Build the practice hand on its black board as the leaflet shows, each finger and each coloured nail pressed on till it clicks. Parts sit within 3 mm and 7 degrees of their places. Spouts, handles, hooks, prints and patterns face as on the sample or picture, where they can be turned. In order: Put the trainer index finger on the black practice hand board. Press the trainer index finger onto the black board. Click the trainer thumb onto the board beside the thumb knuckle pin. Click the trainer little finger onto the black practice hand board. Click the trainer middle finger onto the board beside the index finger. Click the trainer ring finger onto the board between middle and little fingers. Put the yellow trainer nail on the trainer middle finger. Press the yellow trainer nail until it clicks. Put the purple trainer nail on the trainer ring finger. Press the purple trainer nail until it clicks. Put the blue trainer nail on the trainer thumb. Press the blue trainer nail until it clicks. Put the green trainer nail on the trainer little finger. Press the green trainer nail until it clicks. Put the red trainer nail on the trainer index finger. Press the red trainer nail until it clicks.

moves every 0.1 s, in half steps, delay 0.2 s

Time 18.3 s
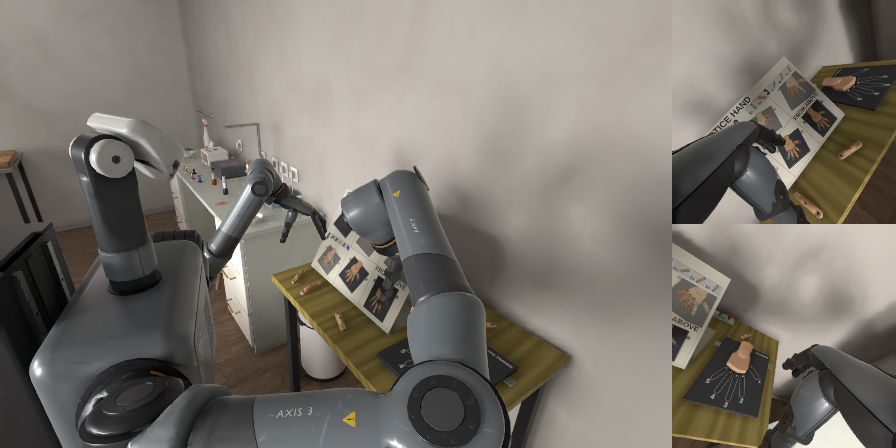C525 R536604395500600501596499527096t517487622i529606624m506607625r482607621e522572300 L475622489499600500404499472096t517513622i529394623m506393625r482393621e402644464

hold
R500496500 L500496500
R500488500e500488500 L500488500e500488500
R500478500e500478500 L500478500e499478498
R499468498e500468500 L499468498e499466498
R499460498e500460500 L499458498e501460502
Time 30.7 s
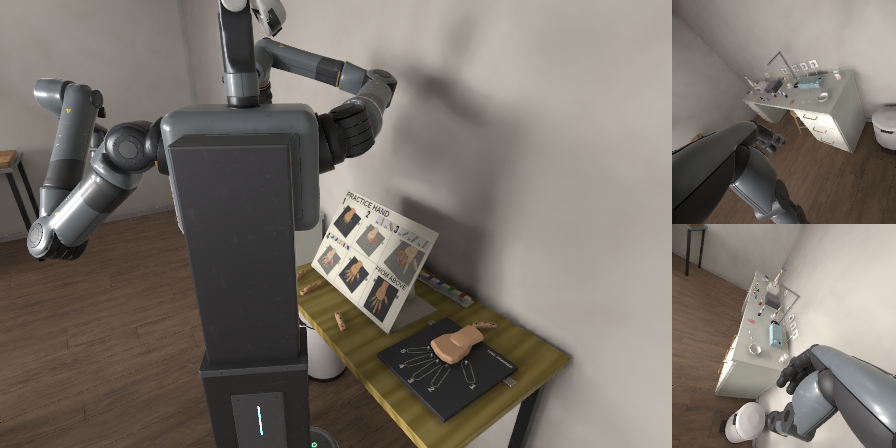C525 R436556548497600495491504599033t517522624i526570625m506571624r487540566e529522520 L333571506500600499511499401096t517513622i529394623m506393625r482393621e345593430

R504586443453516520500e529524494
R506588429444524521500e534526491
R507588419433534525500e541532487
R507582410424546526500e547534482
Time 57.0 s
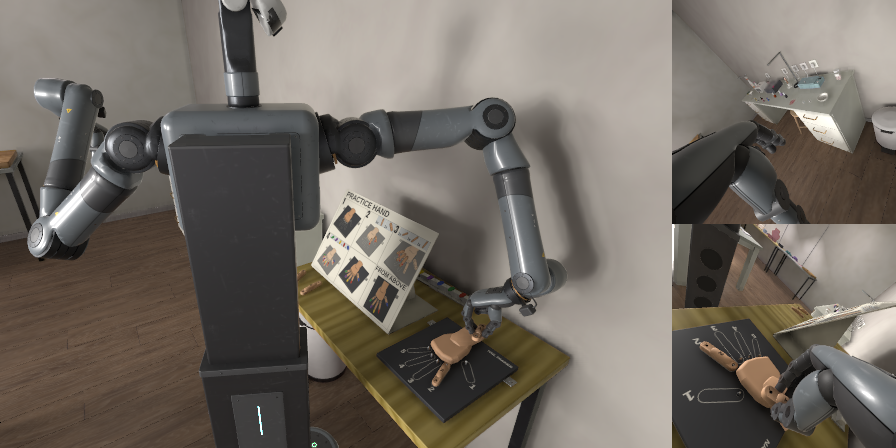C525 R589658429501600501418500557013t517531623i525561625m506561624r486543556e581535450 L333571506500600499511499401096t517513622i529394623m506393625r482393621e345593430

R477516458498464501500
R479522465500464500500
R482524468500464500500
R488524478500470500500
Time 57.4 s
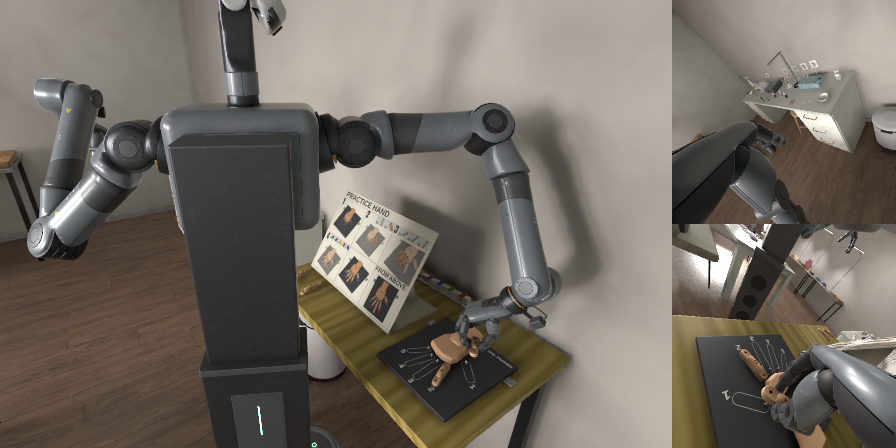C525 R584661420500600500405500532013t517531623i525561625m506561624r486543556e581539451 L333571506500600499511499401096t517513622i529394623m506393625r482393621e345593430

R494522486498476499500
R496518493498484499500
R498514499500490500500
hold
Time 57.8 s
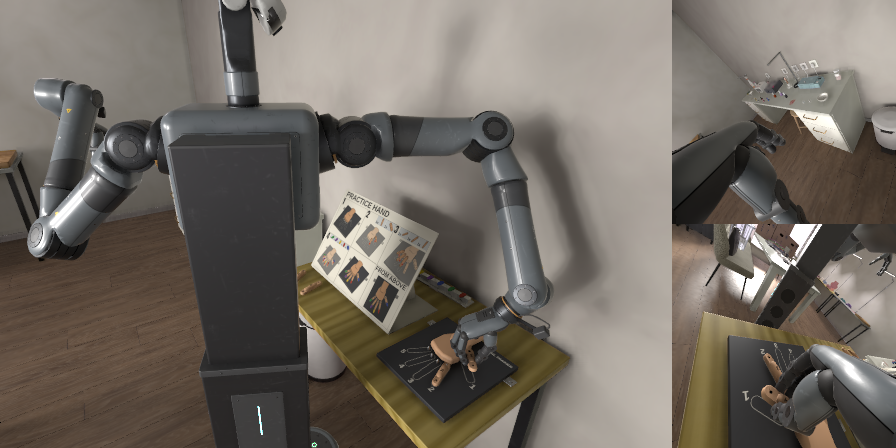C525 R581666415500600500401500511013t517531623i525561625m506561624r486543556e581542451 L333571506500600499511499401096t517513622i529394623m506393625r482393621e345593430

hold
hold
R500500500
R502502501500502500500
R504506501
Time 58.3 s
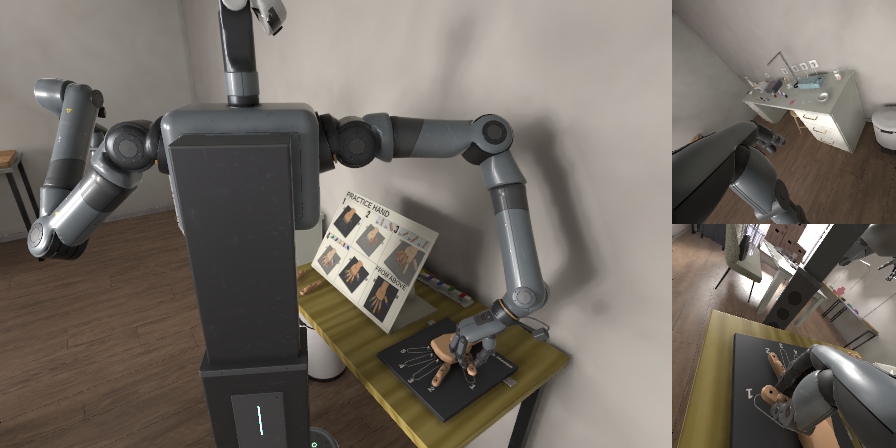C525 R581668415500600501400500508013t517531623i525561625m506561624r486543556e581543451 L333571506500600499511499401096t517513622i529394623m506393625r482393621e345593430

R503506503500502500500
R501506502
R502506501
R500506500
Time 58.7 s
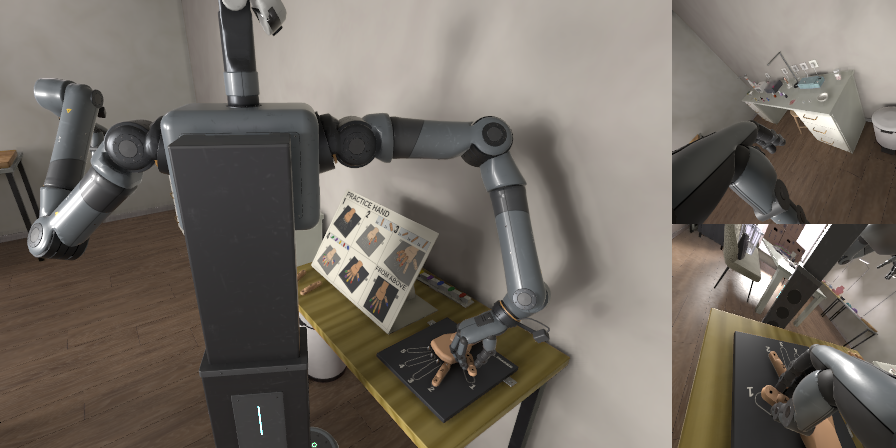C525 R582669416500600500400500510013t517531623i525561625m506561624r486543556e581544451 L333571506500600499511499401096t517513622i529394623m506393625r482393621e345593430

R500506500
R500508500
R500508500
R500508500
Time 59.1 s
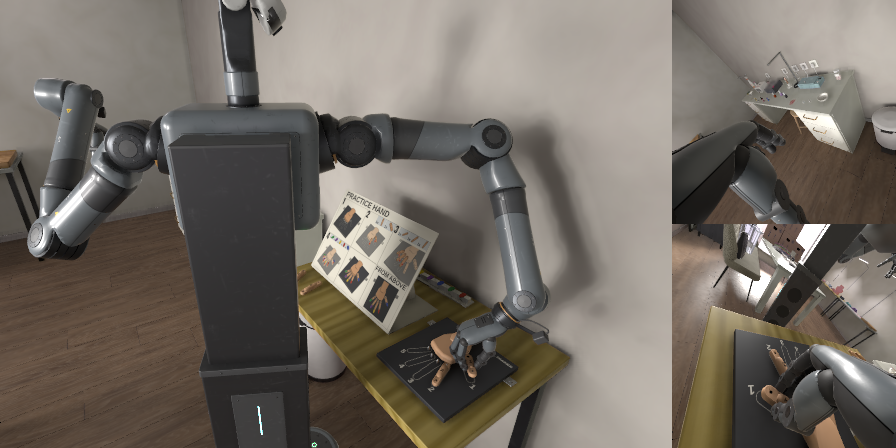C525 R582670416500600501400500510013t517531623i525561625m506561624r486543556e581546450 L333571506500600499511499401096t517513622i529394623m506393625r482393621e345593430

R500508500
R500508500
R500498500
hold
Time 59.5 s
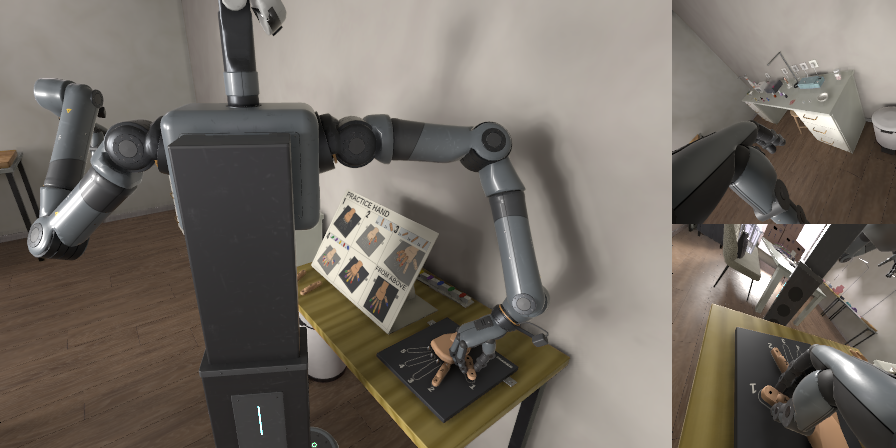C525 R582672416500600501400500510013t517531623i525561625m506561624r486543556e581547450 L333571506500600499511499401096t517513622i529394623m506393625r482393621e345593430

hold
hold
hold
hold
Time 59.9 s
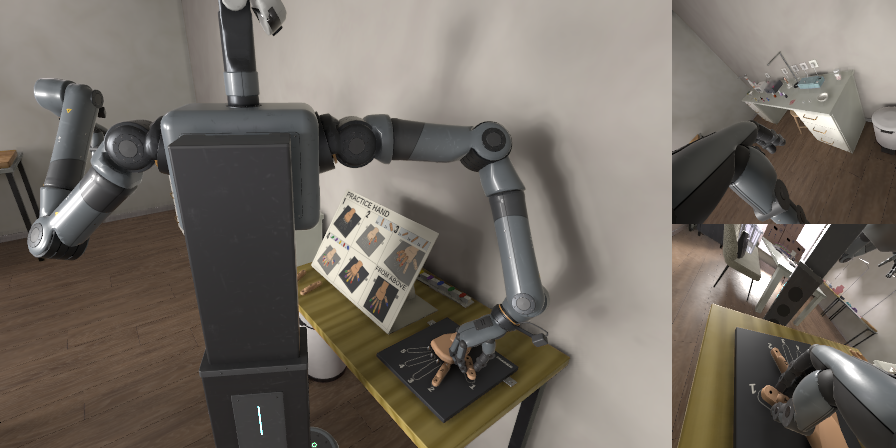C525 R582671416500600501400500509013t517531623i525561625m506561624r486543556e581546450 L333571506500600499511499401096t517513622i529394623m506393625r482393621e345593430

hold
R502498501
R502496501
R502496501500502500500
R502498501
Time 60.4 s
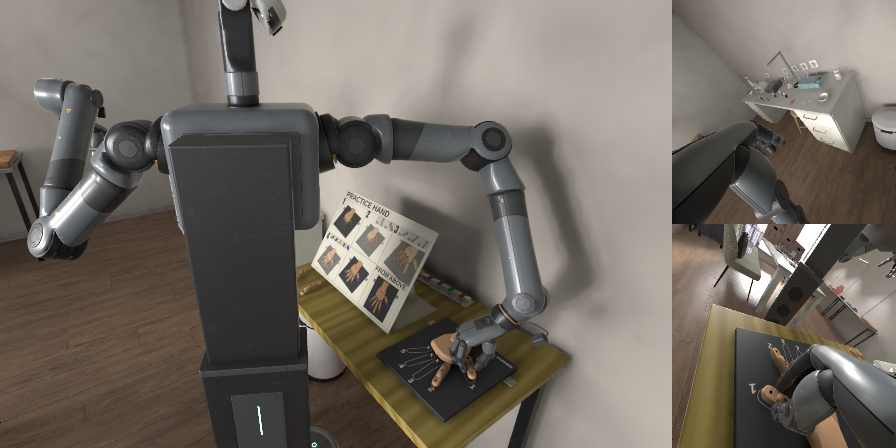C525 R582671416501600501400501509013t517531623i525561625m506561624r486543556e581546450 L333571506500600499511499401096t517513622i529394623m506393625r482393621e345593430

R502498501
R500498500
R500502500
R500506500
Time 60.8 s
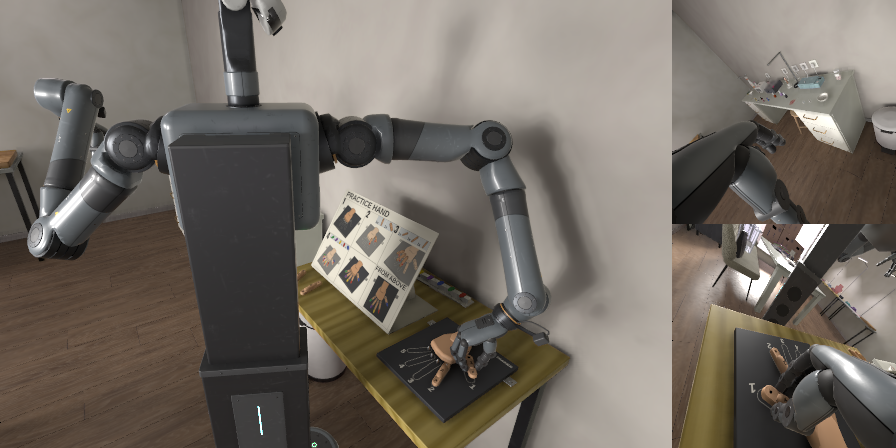C525 R582670416500600501401500510013t517531623i525561625m506561624r486543556e581546450 L333571506500600499511499401096t517513622i529394623m506393625r482393621e345593430

R500510500t506531486
R500510500
R500506500
hold
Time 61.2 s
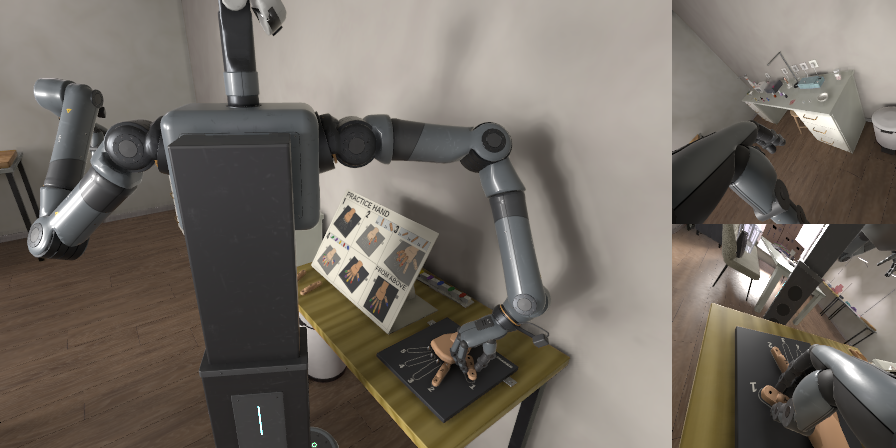C525 R582672416500600501401500510013t518531623i525561625m506561624r486543556e581547450 L333571506500600499511499401096t517513622i529394623m506393625r482393621e345593430

hold
R500502500498502499500
hold
R500502500500504500500
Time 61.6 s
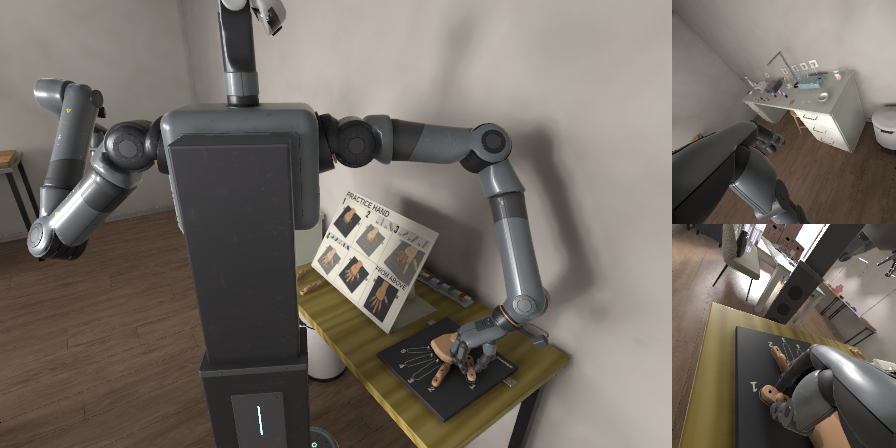C525 R582672416501600500401500511013t518532623i525561625m506561624r486543556e581547450 L333571506500600499511499401096t517513622i529394623m506393625r482393621e345593430

R500506500
R500508500
R500510500
R500500500t504530487i499482493m500486494
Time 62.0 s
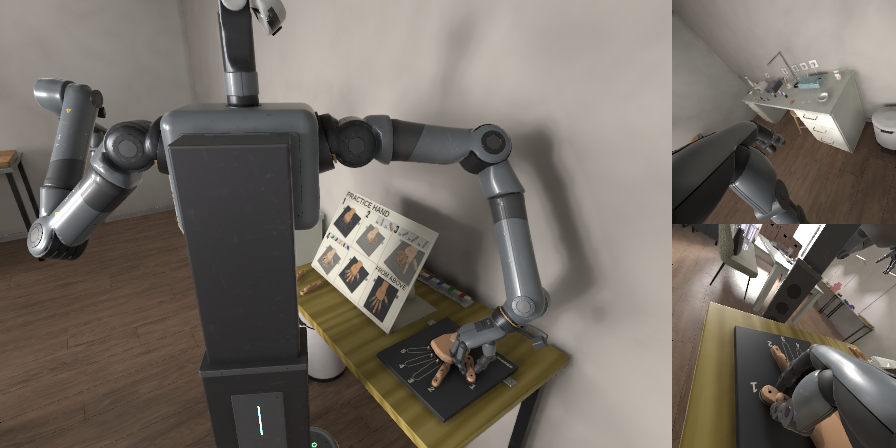C525 R582673416501600501401500512013t518532623i525561625m506561624r486543556e581548450 L333571506500600499511499401096t517513622i529394623m506393625r482393621e345593430

hold
hold
hold
hold
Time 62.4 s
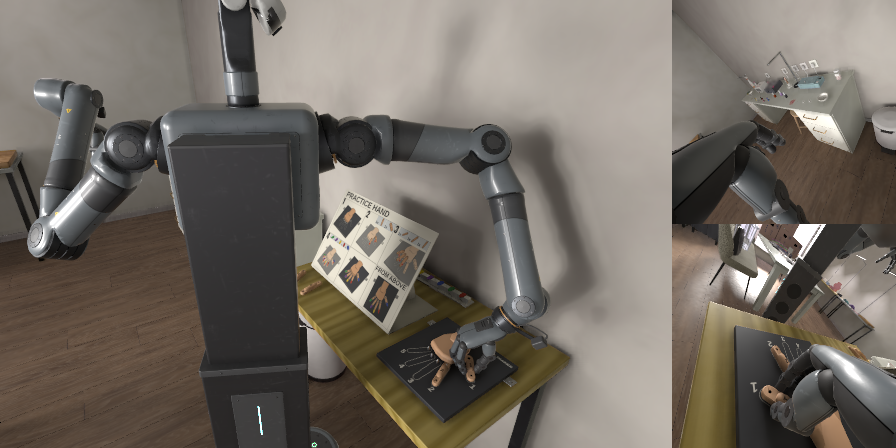C525 R582673416501600501401500512013t518532623i525561625m506561624r486543556e581548450 L333571506500600499511499401096t517513622i529394623m506393625r482393621e345593430

hold
Rt502525491i499485495m500489495
Rt501510497i500494498m500496498
Rt500499500i500501500m500501500
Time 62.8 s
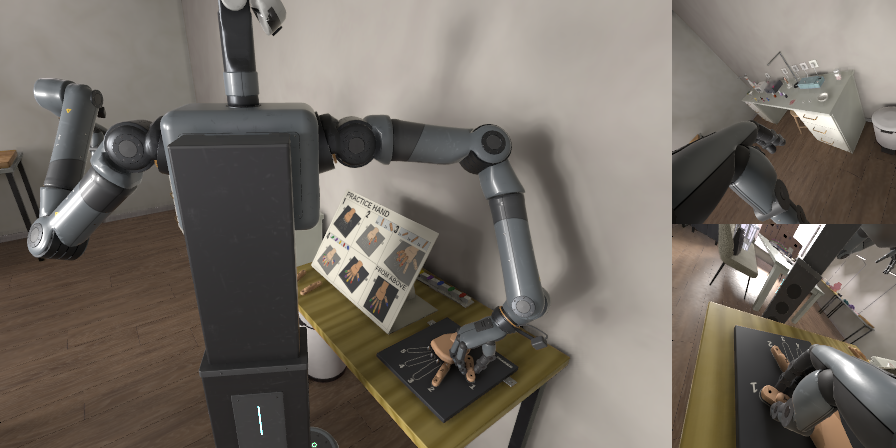C525 R582673416501600501401501512013t518532623i525561625m506561624r486543556e581548450 L333571506500600499511499401096t517513622i529394623m506393625r482393621e345593430

Rt500499500m500501500
Rt500499500i500502500m500502500
Rt500499500i500502500m500502500
Rt500496500i501506500m500505500r500499501
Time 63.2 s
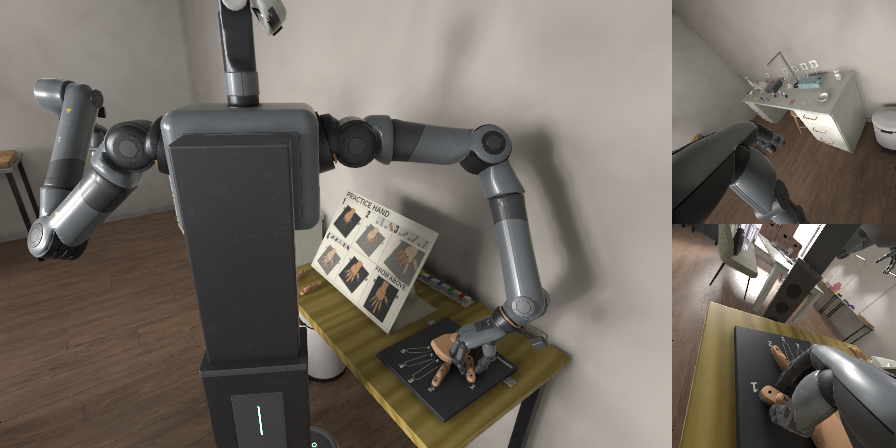C525 R582673416501600500401500512018t518529623i525563625m506563624r486543556e581548450 L333571506500600499511499401096t517513622i529394623m506393625r482393621e345593430

Rt500494500i501506500m500506500r500499505
Rt499496500
Ri500501499r500499505
Rr500499505
